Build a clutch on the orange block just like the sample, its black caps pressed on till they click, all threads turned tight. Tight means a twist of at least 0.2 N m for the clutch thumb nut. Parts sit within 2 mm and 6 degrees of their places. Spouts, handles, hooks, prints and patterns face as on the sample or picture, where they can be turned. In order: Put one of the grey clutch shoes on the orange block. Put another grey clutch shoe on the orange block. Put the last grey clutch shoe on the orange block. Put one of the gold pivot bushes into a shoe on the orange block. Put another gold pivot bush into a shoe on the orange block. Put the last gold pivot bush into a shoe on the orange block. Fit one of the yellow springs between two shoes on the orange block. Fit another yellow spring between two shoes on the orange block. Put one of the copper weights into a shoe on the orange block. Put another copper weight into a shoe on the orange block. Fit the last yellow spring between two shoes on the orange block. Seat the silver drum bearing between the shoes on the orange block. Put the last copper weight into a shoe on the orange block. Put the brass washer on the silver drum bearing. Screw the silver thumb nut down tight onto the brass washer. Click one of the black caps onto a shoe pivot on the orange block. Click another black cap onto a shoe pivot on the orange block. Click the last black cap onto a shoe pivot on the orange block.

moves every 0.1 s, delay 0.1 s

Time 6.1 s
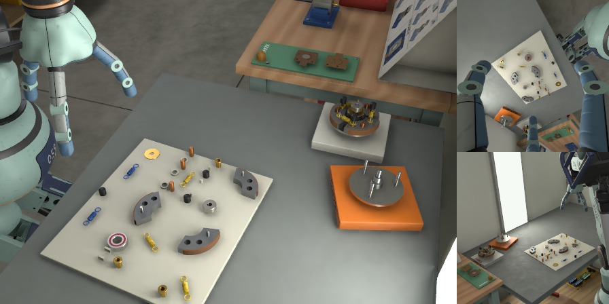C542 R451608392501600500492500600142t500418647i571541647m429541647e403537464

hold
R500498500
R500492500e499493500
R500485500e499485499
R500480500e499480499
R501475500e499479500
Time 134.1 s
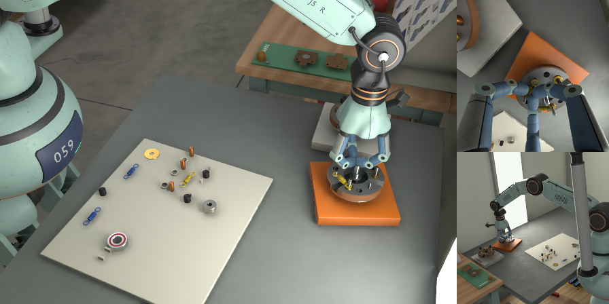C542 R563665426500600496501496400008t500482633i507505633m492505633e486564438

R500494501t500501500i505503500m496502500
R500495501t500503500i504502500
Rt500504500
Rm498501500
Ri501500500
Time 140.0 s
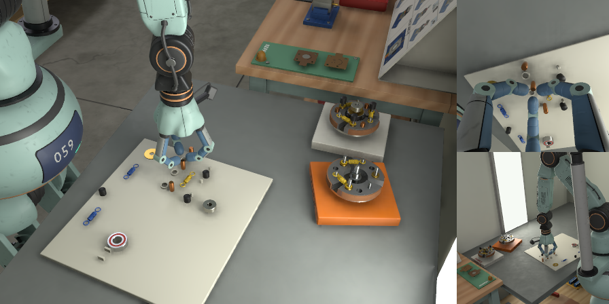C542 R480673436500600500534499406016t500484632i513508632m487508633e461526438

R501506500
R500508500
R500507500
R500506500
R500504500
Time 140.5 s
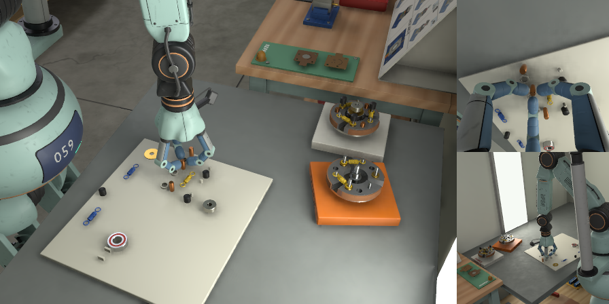C542 R481676436500600500534500406016t500484632i513508632m487508633e464529438

R500502500
hold
hold
Rt500505500i496498500m504497500
hold
Rt500505500i496498500m504497500
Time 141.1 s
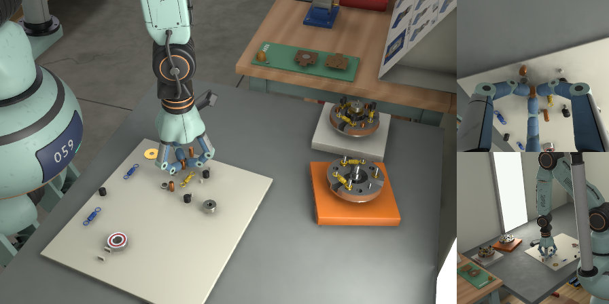C542 R481677436500600500534500406010t500487632i511507632m489506633e464529438

Rt500505500i496497500m504497500
Rt500500499i499499499m501499499
Rt500501498i497498497m504498497
Rt500501498
hold
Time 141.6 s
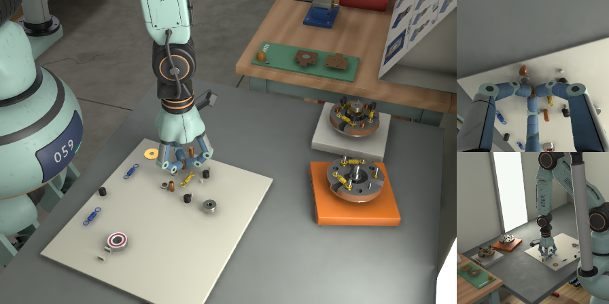C542 R481677436500600500534500406006t500489632i510505632m490505632e464529438

hold
R500494500
R500487500
R501479500
R504473499500498500500
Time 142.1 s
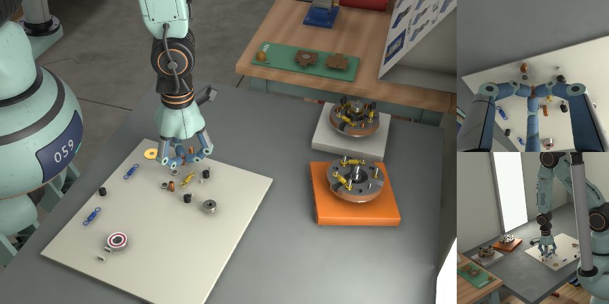C542 R481671436500600500534499406006t500489632i510505632m491505632e460525438

R514472498500493500500
R526474496500488500500
R535479495500481501500
R541482494500474501500
R544487493500469500500
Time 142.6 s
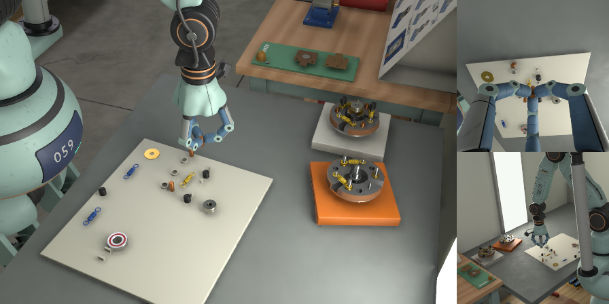C542 R495658434500600500559500419006t500489632i510505632m491505632e454520439

R545490493500467500500
R544492493500467500500
R545493494500466500500
R545495494500466500500
R546496493500466499500
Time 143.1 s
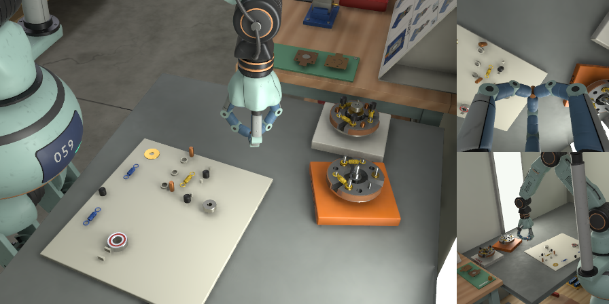C542 R520654431499600499595500469006t500489632i510505632m491505632e462527439

R545497493501467499500
R545498493500467500500
R546499493500466500500
R545500494500467499500
R545501493500467499500
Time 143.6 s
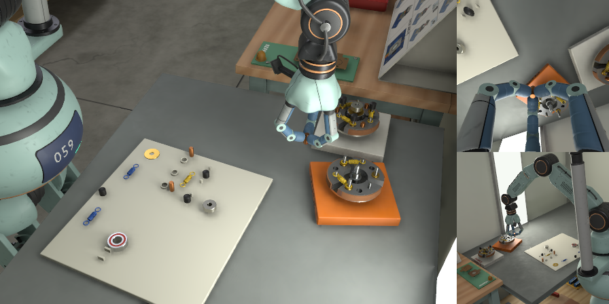C542 R544653428500600500595500531006t500489632i510505632m491505632e474541437

R545501493500467499500
R544503494500469499500
R541504494500473499500
R536506495500481499500
R530509495500487499500
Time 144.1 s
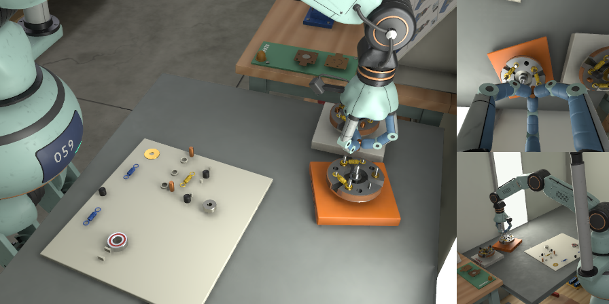C542 R567655425500600500567500574006t500489632i510505632m491505632e486564436

R518514497
R507518499
R502516500
R501511500
R501505500
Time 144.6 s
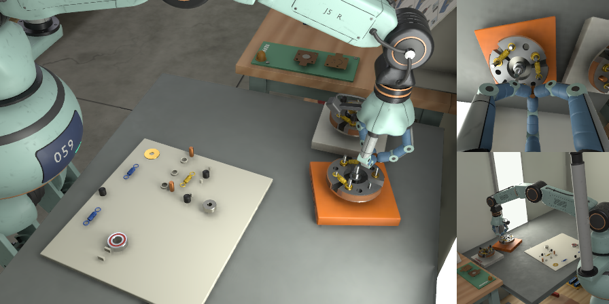C542 R571662425500600500563500578006t500489632i510505632m491505632e489575436

R500501500
Rt500502499i498499499m503498498
R500500500
R500500500500499500500
hold
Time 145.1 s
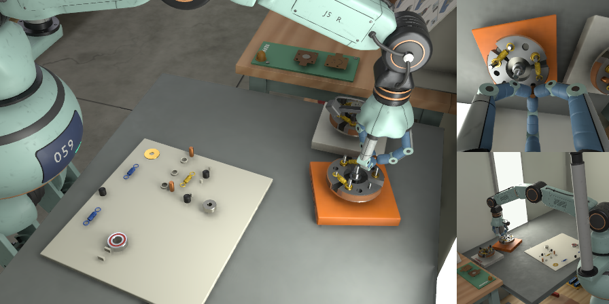C542 R571663425500600500563500578006t500489632i510505632m490505632e489575436

hold
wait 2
R501502500
R501505500
R500505500
R500503500
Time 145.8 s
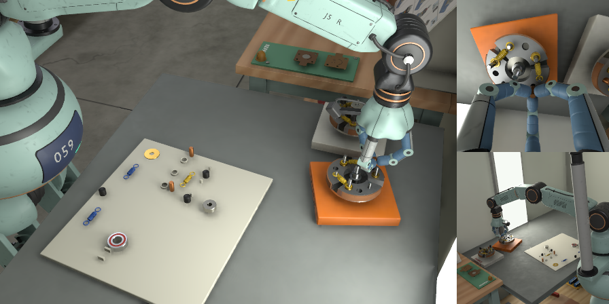C542 R572664425500600500563500578006t500489632i510505632m490505632e489576436

R500503500
R500503500
R500503500
hold
R500501500
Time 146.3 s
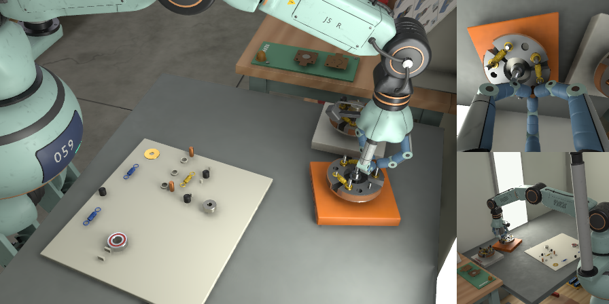C542 R572665425500600500563500578006t500489632i510505632m490505632e489577436

hold
hold
Rt500501500i499499500m501499499
Rt500501500i499500500m501500500
Rt500498500i502501500m498501500
Rt500497500
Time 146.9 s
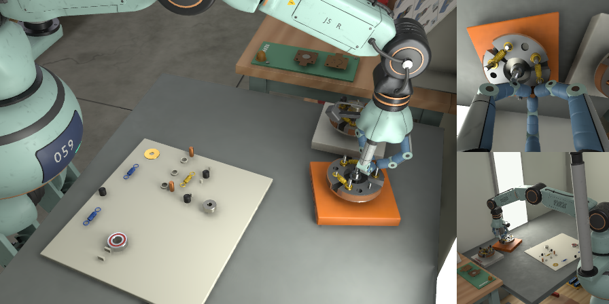C542 R572665425500600500563500578008t500488633i510506633m490506633e489577436

hold
Rt500499500m498501500
Ri501501500
Rm499501500
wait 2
R500494500t500498500i502501500m499501500
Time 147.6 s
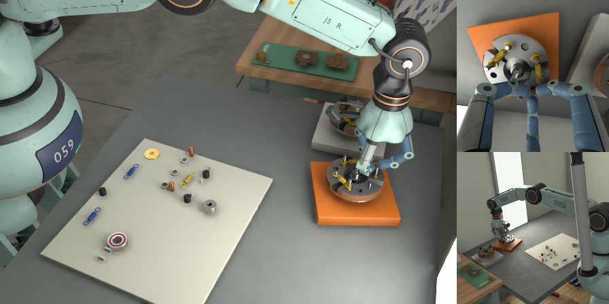C542 R572665425500600500563500578012t500486632i512507632m488507632e489577436

R498486500
R492481500
R484480500500501500500
R469484499
R455490499500502500500
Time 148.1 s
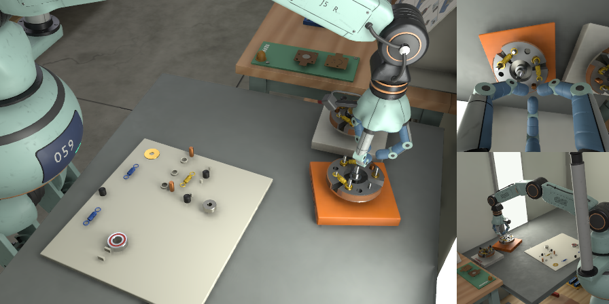C542 R567658425501600500563500578016t500484632i514508632m487508633e485561436

R447494499500503500500
R445497499500503501500
R445500499500504501500
R445501499500504501500
R444502499500504501500
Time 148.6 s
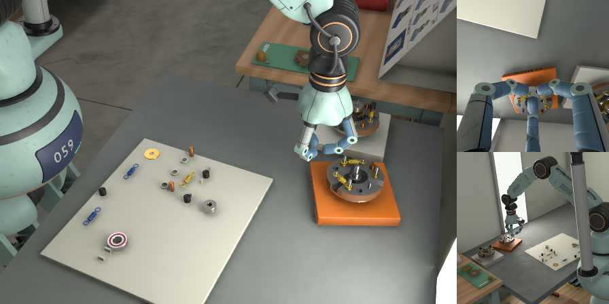C542 R538656424502600500568499574016t500484632i514508632m487508633e470536435

R445503499500504501500
R446504499500504502500
R446505499501504502500
R446507499501504501500
R446508499500504501500
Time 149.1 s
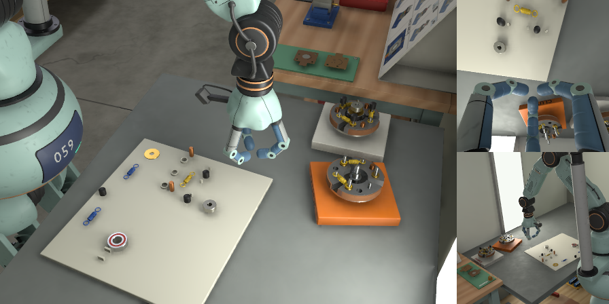C542 R509658422501600500573499568016t500484632i514508632m487508633e458524433

R447511499500504501500
R450513499500503501500
R458515499500503501500
R465516499500504500500
R474518499
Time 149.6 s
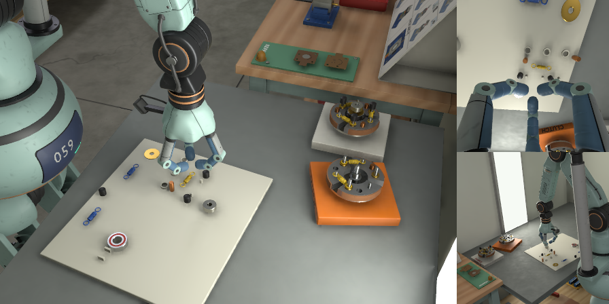C542 R483665421500600500577500563016t500484632i514508632m487508633e453521430

R483519500500502501500
R491516500
R497511500
R500506500
hold
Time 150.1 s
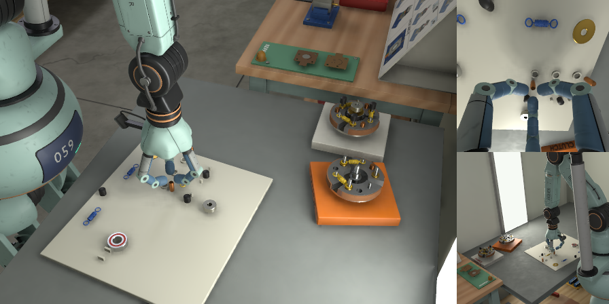C542 R476673421500600500579500561016t500484632i514508632m487508633e458526428

R500500500
hold
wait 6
R501503500
R501506500
R500507500
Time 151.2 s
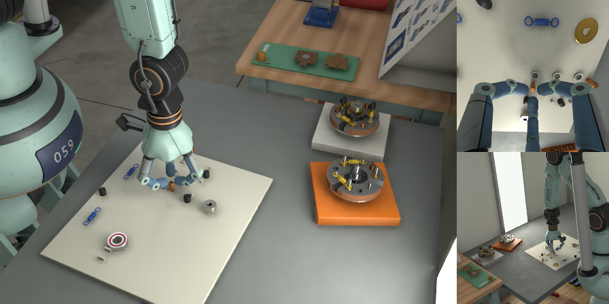C542 R477674421500600500579500561016t500484632i514508632m487508633e459527427

R500507500
R500506500
R500504500
R500502500
hold
